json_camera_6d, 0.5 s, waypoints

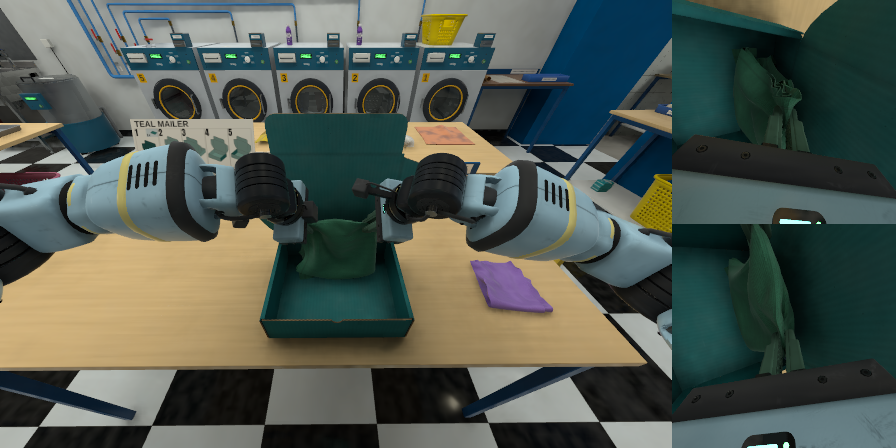R 73 4 506, -34 27 90, 0 -96 29, 7. L -64 7 508, 18 28 94, 0 -96 29, 7. Base. Head 0 42. Camera 513, 0 -74 -67
{"right": {"position": [0.073, 0.004, 0.506], "rotation": [-0.940, -0.099, -0.327, 0.000, -0.957, 0.288], "gripper": 0.007}, "left": {"position": [-0.064, 0.007, 0.508], "rotation": [-0.983, 0.050, 0.178, 0.003, -0.958, 0.285], "gripper": 0.007}, "base": [0.000, 0.000, 0.000], "head": [-0.001, 0.734]}

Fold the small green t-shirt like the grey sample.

{"right": {"position": [0.073, 0.015, 0.517], "rotation": [-0.940, -0.094, -0.329, 0.000, -0.961, 0.276], "gripper": 0.006}, "left": {"position": [-0.064, 0.018, 0.520], "rotation": [-0.983, 0.048, 0.178, 0.003, -0.961, 0.277], "gripper": 0.004}, "base": [0.000, 0.000, 0.000], "head": [-0.002, 0.733]}
